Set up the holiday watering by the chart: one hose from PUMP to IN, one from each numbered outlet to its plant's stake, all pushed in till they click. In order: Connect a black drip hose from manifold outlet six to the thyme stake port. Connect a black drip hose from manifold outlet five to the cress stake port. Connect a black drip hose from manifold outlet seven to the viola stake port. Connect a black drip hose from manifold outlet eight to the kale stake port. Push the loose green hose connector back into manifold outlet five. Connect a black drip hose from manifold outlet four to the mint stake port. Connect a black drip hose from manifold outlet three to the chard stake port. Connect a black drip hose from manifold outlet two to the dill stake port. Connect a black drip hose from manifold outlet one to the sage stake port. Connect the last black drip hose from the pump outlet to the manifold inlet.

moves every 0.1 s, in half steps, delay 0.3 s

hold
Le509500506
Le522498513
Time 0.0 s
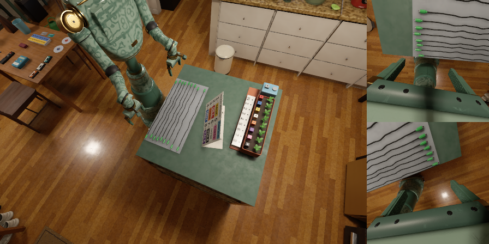C565 R404744371499600500448500414110e370703434 L464748470501600499449500414110e425704531

Le530496518
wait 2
R498498501
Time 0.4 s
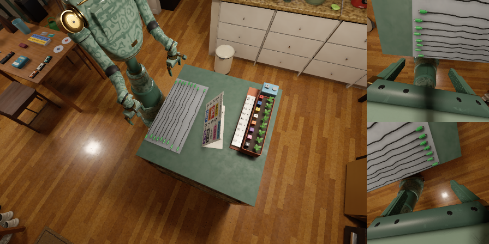C565 R404744371499600500448500414110e370703434 L464748470501600499449500414110e427703533

hold
hold
hold
B499498501
B497492504
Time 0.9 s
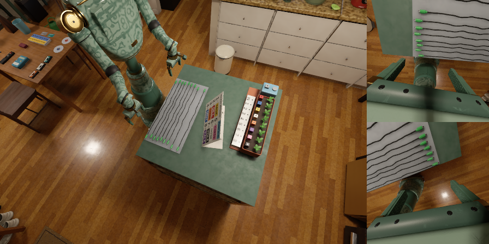C565 R404744371499600500448500414110e370703434 L464748470501600499449500414110e429703534

L497498500 B495485507
B493478510
B491471513
B490466516
B489463518
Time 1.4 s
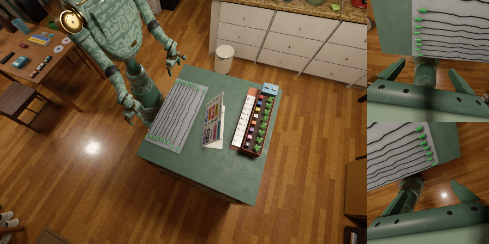C565 R404744370499600500449499414110e368703432 L462748470500600499450500414110e426703532

B488461519
B487460519
B487461518
B488464517
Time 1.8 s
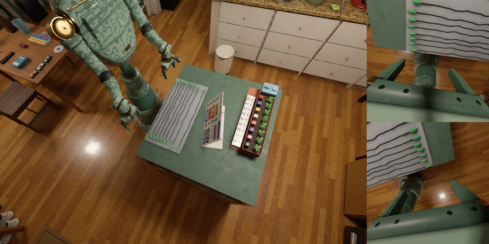C565 R399744362499600500453500412110e361703422 L453748464501600499454500411110e415703525

B490468515
B492473513
B494479510
B495486507
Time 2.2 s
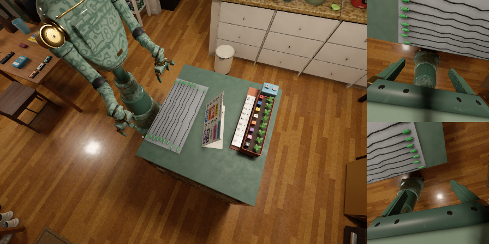C565 R394744352500600500458500409110e353703411 L442748457501600500458500409110e401703516

hold
hold
hold
hold
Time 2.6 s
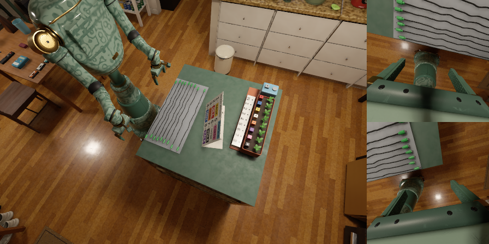C565 R392744346499600500461500408110e349703404 L437748453501600500461500408110e394703511

hold
hold
hold
hold
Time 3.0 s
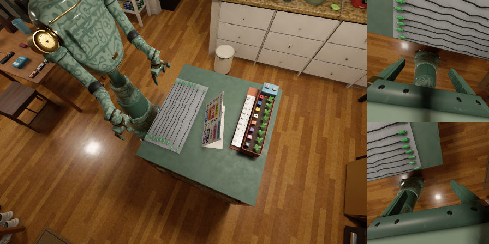C565 R392744347499600500461500408110e348703404 L437748453501600499461500408110e393703511

hold
hold
hold
R499502498e508500507 L498502501
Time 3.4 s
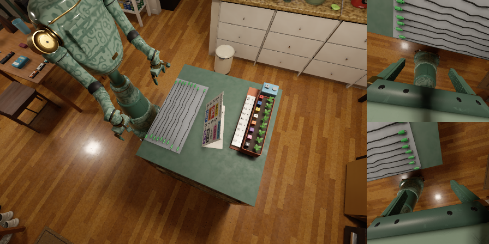C565 R391744346499600500461500408110e348703404 L437748453501600500461500408110e393703511

R500510500e527504520 L498512501e500512500
R501524502e541514529 L500526500e500528500
R500540500e542524531 L501540502e500540500
R499552498e540528528 L500550500e501544502
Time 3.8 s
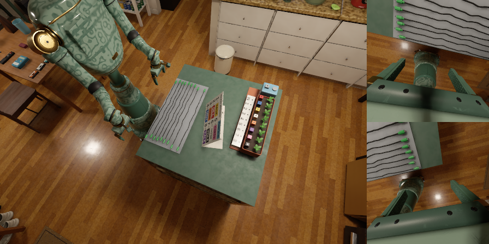C565 R391744346499600500461500408110e349703404 L437748453501600500461500408110e393703511

R497554500e531528522 L500554500e501544502
R498546501e523530515 L500546500e501542502
R497540500498502501500e518532511 L498540501e500542500
R498538501e517532510 L498538501e500542500
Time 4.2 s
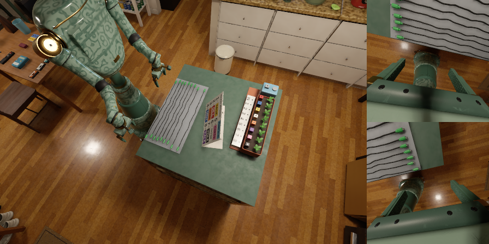C565 R392752346500600500461500408110e357707410 L437756453501600500461500408110e393710511

R500538500e516532508 L499540498e500542500
R500540500e518532507 L499542498e502542499
R497542500e518534507 L500540500e500544500
R499540498e518534507 L498540501e500544500
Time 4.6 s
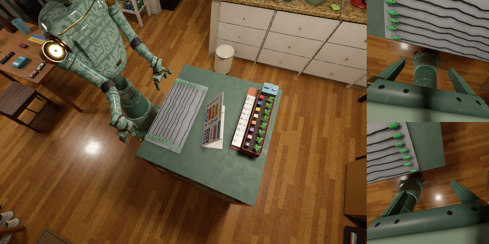C565 R391762346500600500461500408110e362714413 L437766453501600500461500408110e393719511

R500538500e519532509 L498538501e499544498
R500530500e522528509 L500530500e498544497
R498516501e520514507 L500516500e498530497
Re514502505
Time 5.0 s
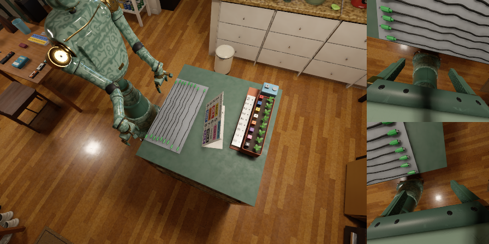C565 R391771346500600500461500408110e365721414 L437774453501600499461500408110e394729511

hold
hold
hold
hold
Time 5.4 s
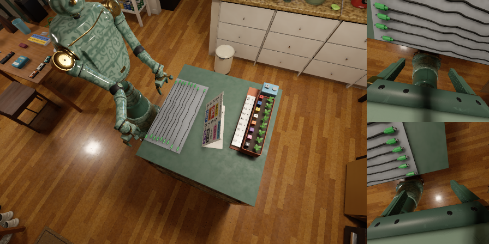C565 R392775346500600500461500408110e369724416 L437778453501600499461500408110e393735511

R500498500
Re504508499 L500498500e498510497
Re508516501 Le496522491
Re511522502 Le493530488
Re513522501 Le491532484
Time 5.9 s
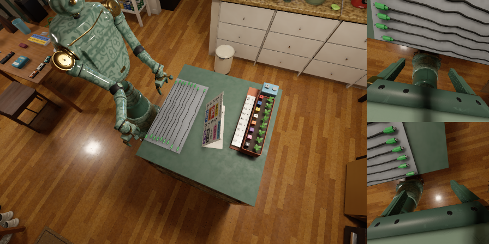C565 R392775347500600500461500408110e369724416 L437779453501600500461500408110e393735511

Re514522499 L500500500e490532483
R500500500e513518501 Le491526484
R500502500e507512500 L500500500
L500500500
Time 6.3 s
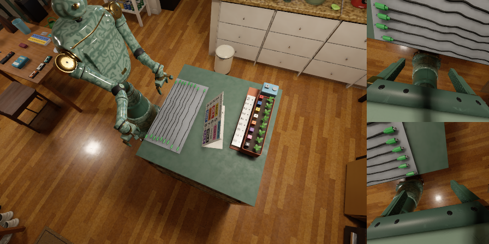C565 R392775346500600500461500408110e371728416 L437778453501600499461500408110e392740509

R498500501
hold
hold
hold
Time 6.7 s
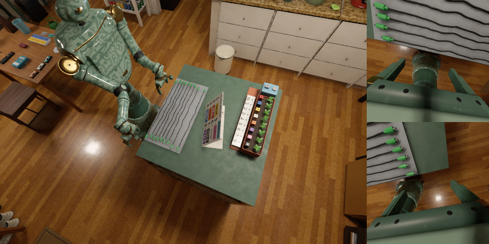C565 R392775346499600500461500408110e373731416 L437779453501600499461500408110e391744506

hold
L499498498502506499500
L498494491503518498500e514496502
L499488481504534495500e530492503
L498488477508552494500e542486504
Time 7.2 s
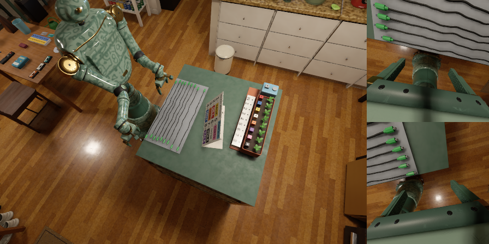C565 R392775347499600500461500408110e373731416 L437779453501600500461500408110e391744506

L499488478515566494500e552478504
L502492489522576493500e561470505
L505500504529580496500e569464509
L512508523536582498500e571458512
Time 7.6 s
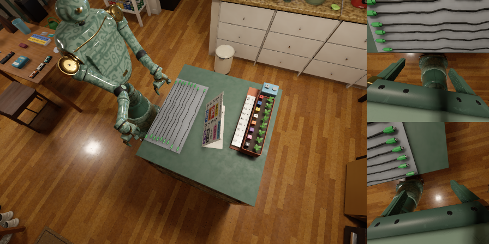C565 R391775347499600500461500408110e373731416 L437776449505600504436506424110e396742507

L524512547546580501500e571454515
L537512567551572505500e569450516
L549510583555562507500e566448519
R500498500 L556506593554550510500e559448519
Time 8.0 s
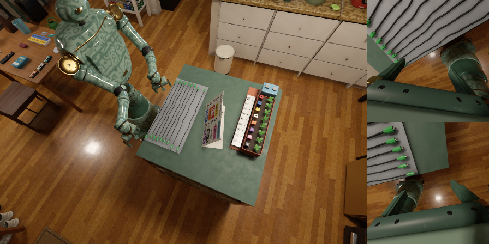C565 R391775347499600500461500408110e373731416 L439777451516596522405521476110e410735508

L560500595551538512500e550450518
L554492587544526512500e540456518
L544488574534518510500e531464515
L532490554525512507500e520474510
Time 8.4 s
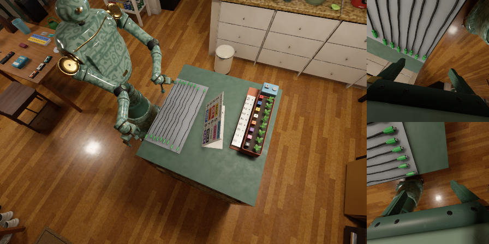C565 R392775346499600500461500408110e373731416 L449779469526583550404515526110e424724513

L518494531515504504500e511486505
Le504494499
hold
hold
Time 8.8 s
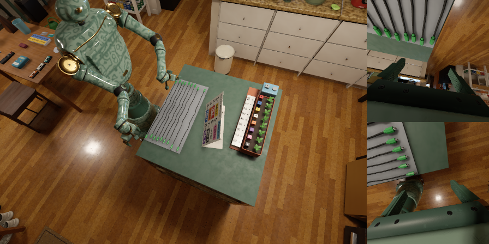C565 R392775347499600500461500408110e373731416 L458777484528571564408501539110e430717516

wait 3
R500500500
R503498500
R509498498499498498500
R516496498499498496500e494506495
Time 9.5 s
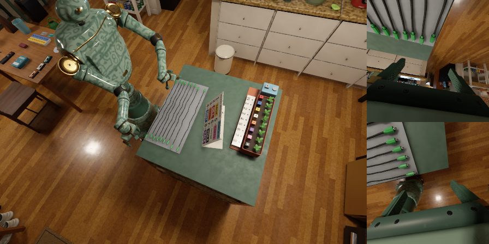C565 R392775346499600500461500408110e373731416 L458777484527571565408500539110e431716516

R522494499498498494500e487510492
R528494501498496491500e487510492
R535494504498494491500e487510489
R538494504498492491500e485512486
